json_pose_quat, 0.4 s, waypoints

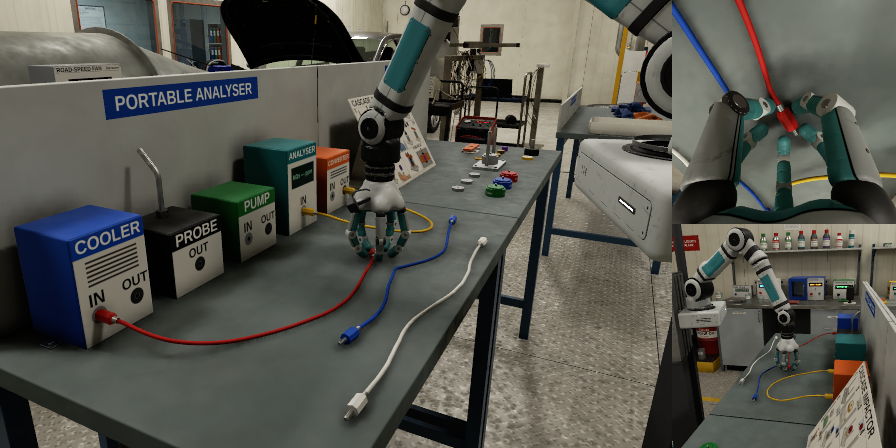R 489 -246 18, 0 1 -100, 18 -98 -1, 43, tips 0 -30 147, 28 -9 146, 17 23 146, -17 24 146, -28 -9 147. Base. Camera 404 775 419, 16 -93 -32, -99 -17 0
{"arm": {"position": [0.489, -0.246, 0.018], "rotation": [0.003, -0.996, -0.093, -0.001], "gripper": 0.043, "thumb": [0.000, -0.030, 0.147], "index": [0.028, -0.009, 0.146], "middle": [0.017, 0.023, 0.146], "ring": [-0.017, 0.024, 0.146], "little": [-0.028, -0.009, 0.147]}, "base": [0.000, 0.000, 0.000]}

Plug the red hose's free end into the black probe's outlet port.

{"arm": {"position": [0.489, -0.245, 0.023], "rotation": [0.001, -0.995, -0.096, -0.001], "gripper": 0.048, "thumb": [0.000, -0.033, 0.147], "index": [0.030, -0.010, 0.147], "middle": [0.019, 0.026, 0.146], "ring": [-0.019, 0.026, 0.146], "little": [-0.030, -0.010, 0.147]}}
